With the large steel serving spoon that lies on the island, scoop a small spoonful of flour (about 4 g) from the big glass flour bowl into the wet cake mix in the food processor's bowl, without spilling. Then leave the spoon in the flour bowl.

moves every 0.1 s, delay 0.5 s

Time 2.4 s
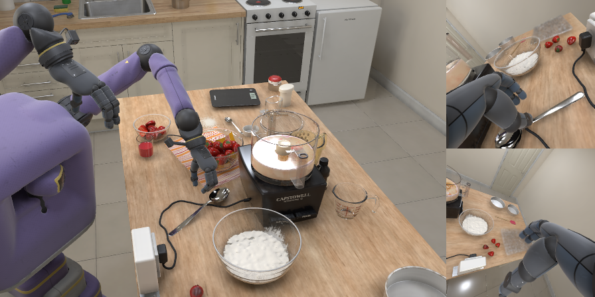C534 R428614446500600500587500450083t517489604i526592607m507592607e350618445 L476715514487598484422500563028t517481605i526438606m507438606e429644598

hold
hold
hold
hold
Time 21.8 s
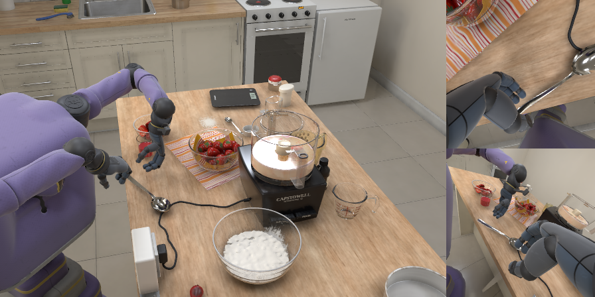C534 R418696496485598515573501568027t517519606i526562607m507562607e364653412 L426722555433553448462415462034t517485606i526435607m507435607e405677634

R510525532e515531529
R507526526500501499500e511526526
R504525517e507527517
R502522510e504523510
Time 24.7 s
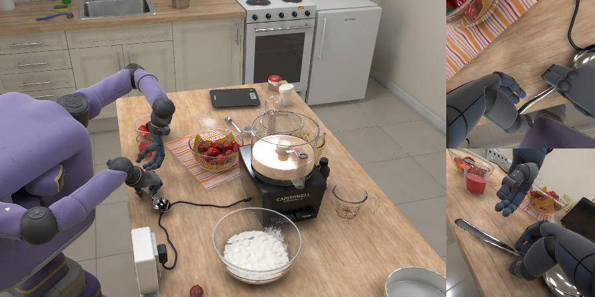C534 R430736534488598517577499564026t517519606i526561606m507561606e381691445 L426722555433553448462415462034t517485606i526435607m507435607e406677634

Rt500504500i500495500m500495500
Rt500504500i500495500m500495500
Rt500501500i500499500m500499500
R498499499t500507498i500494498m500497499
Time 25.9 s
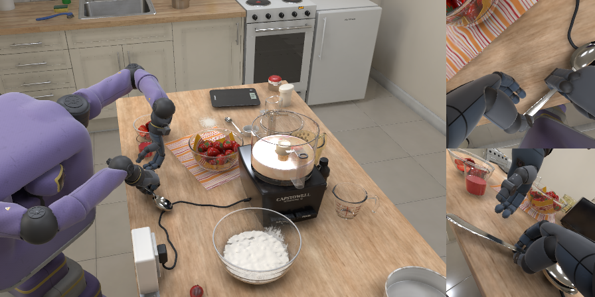C534 R430734534487598516577500564000t517538602i526546604m507546604e381690445 L426722555433553448462415462034t517485606i526435607m507435607e406677634

Rt500501500i500499500
hold
hold
Ri500498500 L498499499499499501500t500497500i500503500m500501500
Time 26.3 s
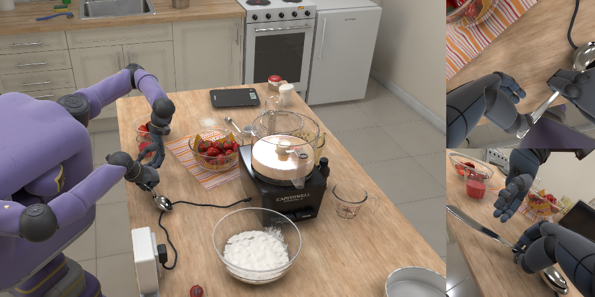C534 R430731533487598516577500564000t517535604i526547605m507547605e382688445 L426722555433553448462415463034t517485606i526435607m507435607e406677634

Ri500499500 L497501498498498503500t501485498i500510498m500506499
Rt500499500 L496503498496498505500t500495499i500504499m500502499
L494505497495497507500t501484496i500512496m500506498
L493506496494495510500t500504501i500499501m500499501
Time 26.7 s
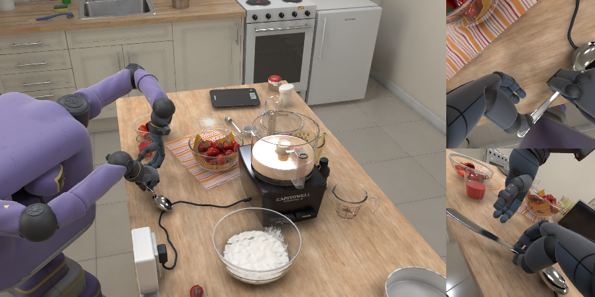C534 R430731533487598516577500564000t517533605i526548606m507548606e382688445 L426722555433553448462415462034t517485606i526435607m507435607e406677634

L492507495492495511500
Rt500499500i500501500m500502500 L491507494492496510500
Ri500500501m500501500 L491506494494496508500
Ri500501500m500501500 L491504493496497505500t500502500
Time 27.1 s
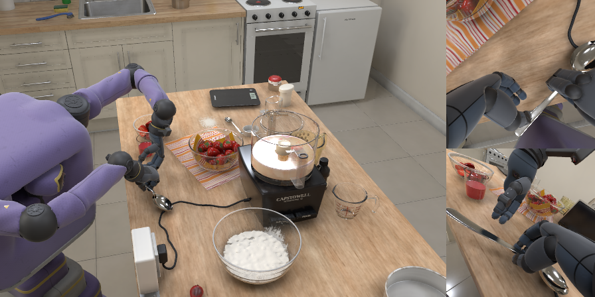C534 R430731533487598516577500564000t517533605i526548606m507548606e382688445 L425722554432548445467412465021t517476605i526440606m507440606e405677634

L490503493498499503500
Ri500499500m500499500 L491502494
Rt500502500m500500499 L493501494
Rt500503500i500497499m500498500 L494500496
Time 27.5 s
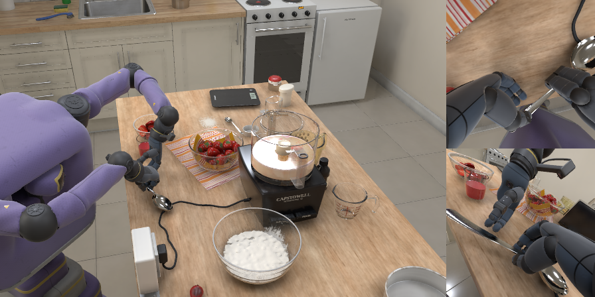C534 R430731533487598516577500564000t517532605i526548606m507548606e382688445 L422726552430531436483405473024t517479605i526440607m507440607e404677635

L496499497
Rt500501500i500498500m500499500 L498499499500499500500
Ri500499500
hold
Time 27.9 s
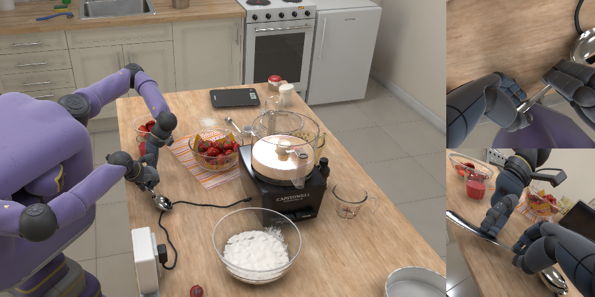C534 R430731533487598516577500564002t517531605i526549606m507549606e382688445 L419728549430524433489403477026t517480605i526439607m507439607e404677634

hold
L498499499499499499500t500495500i500505500m500505500
hold
L498499500499499499500i500505500m500505500
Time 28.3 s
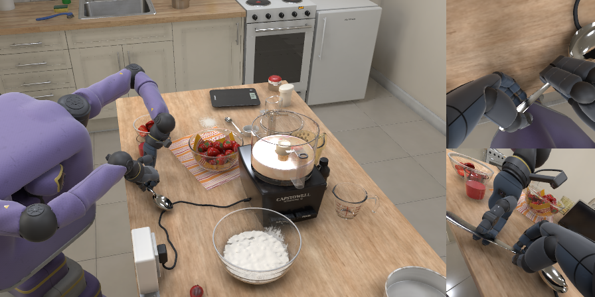C534 R430731533487598516577500564000t517533605i526548606m507548606e382688445 L418728547430524432489403477026t517481605i526439607m507439607e405678634

Rt501500500 Lt500496500i500505500m500505500
Li500505500m500505500
Lt500496500i500505500m500505500
Rt499500500i500500499 Lt500496500i500505500m500505500
Ri500501500 Lt500496500i500505500m500505500
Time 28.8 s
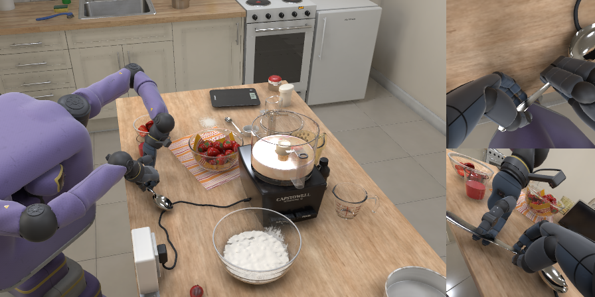C534 R430731533487598516577500564000t517532605i526548606m507548606e382688445 L417728547431524431488403478019t517477605i526443607m507443607e404677635

Ri500501500 Lt500496500i500506500m500506500
Ri500502500m500502500 Lt500496500
Rt500499500 L498498499t500496499i500503498m500502499
Lt501486495i500508495m500504497
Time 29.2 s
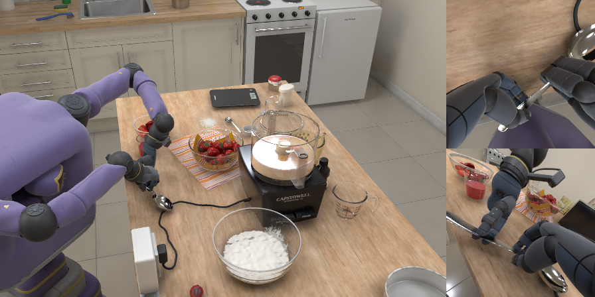C534 R430731533487598516577500564000t517532605i526548606m507548606e382688445 L417728547432524431488403478009t517473605i526448607m507448607e403677635

Rt501499500 Lt502478490i500514491m500507495
Rt501499500 Lt503477489i500515491m500508496
Lt503477489i500516491m500508496
hold
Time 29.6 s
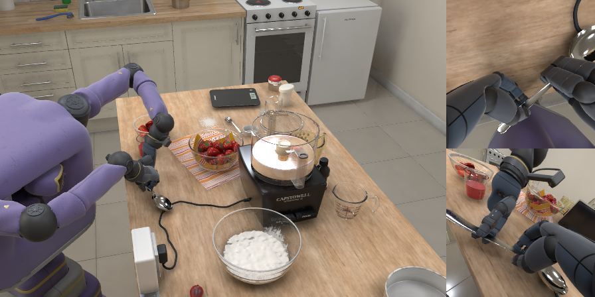C534 R430731533487598516577500564001t516532605i526548606m507548606e382688445 L417728547432524431488403478001t517470606i526454607m507454607e403677635

Rt500494500i500507500m500507500
Rt500483500i500519500m500519500 L499499500
Rt500482500i500519500m500519500
hold
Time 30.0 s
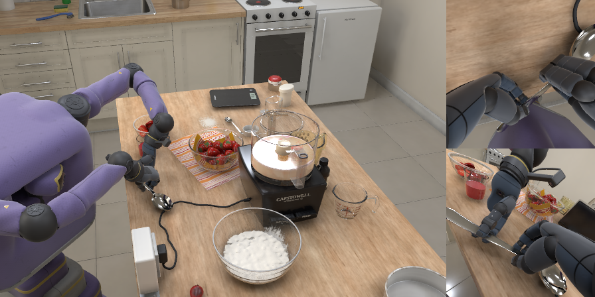C534 R430731533487598516577500564004t517530606i526550606m507550606e382688445 L417728547432524431488403478000t517467605i526455606m507455606e403677635

hold
hold
hold
hold
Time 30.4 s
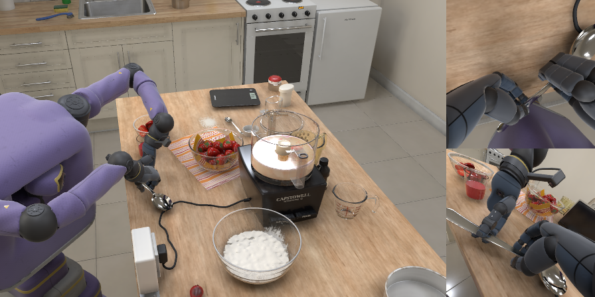C534 R430731533487598516577500564018t517524606i526557607m507557607e382688445 L417728547432524431488403478000t517467605i526455606m507455606e403677635

hold
hold
hold
hold
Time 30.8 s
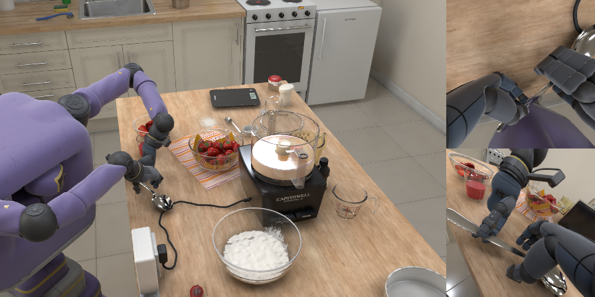C534 R430731533487598516577500564044t517511606i526570606m507570606e382688445 L417728547432524431488403478000t517467605i526455606m507455606e403677635

hold
R499498500
R499496499
R499489499
R499483499
R499475499
R498469497e500473497
R496466492499502499500
R493466486499505499500e497467489
R487469479499509499500e492463480 L499497500
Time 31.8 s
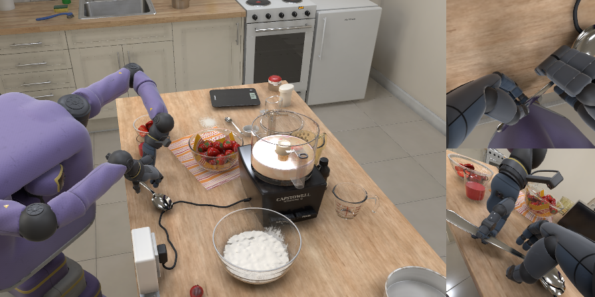C534 R430729533486598516577500564044t517511606i526570606m507570606e382687445 L417728547432524431488403478000t517467605i526455606m507455606e403677635

R482471471498513499500 L500494500499500499500
R478473465497515499500 L501490500497499498500
R476475461496517498500 L502486500496499498500
R475475460496517498500 L504481498496498498500
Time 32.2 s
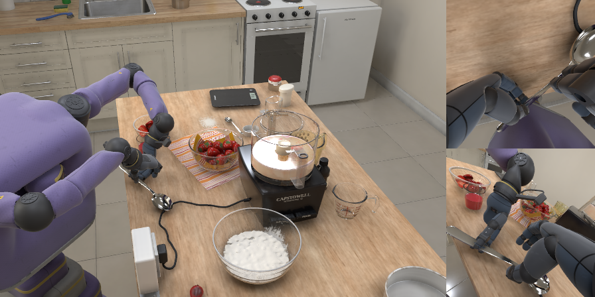C534 R430717532487598516578500563044t517511606i526570606m507570606e382677443 L417728547432524431488403478000t517467605i526455606m507455606e403677635

R475475460496517499500 L506477496496496498500
R475475460496518500500 L508474493496495498500
R475475460496518500500 L509473490495494498500
R476475460496517500500 L509474490496494498500
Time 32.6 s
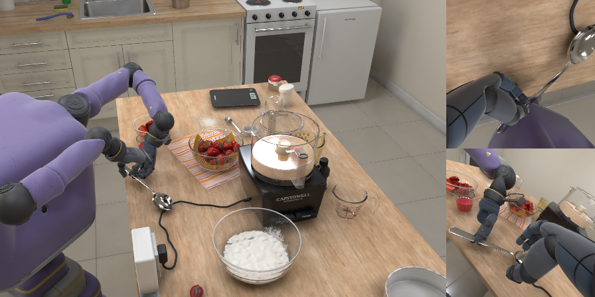C534 R424704519492599515588500548044t517511606i526570606m507570606e377662431 L418726547432523430487403480000t517467605i526455606m507455606e402677635

R476475460496517500500 L507477491497494498500
R476475460496518500500 L504483494497496499500
R476476461495517501500 L502489496498498499500
R479478465496515501500 L501494498
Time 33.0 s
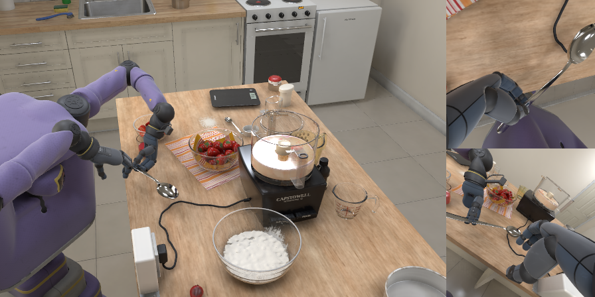C534 R414694501498599511597500523044t517511606i526570606m507570606e367650419 L421717546437521425485402485000t517467605i526455606m507455606e400675636

R483481471497513501500
R487487480498509501500e483491494
R491492488498505501500
R495495494
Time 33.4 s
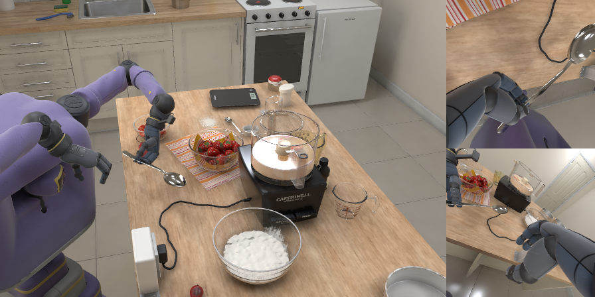C534 R405683483501600506600499496044t517511606i526570606m507570606e354640409 L425708542444519420484402488000t517467605i526455606m507455606e400675636

R498498498500501500500
hold
hold
L500496495500498500500
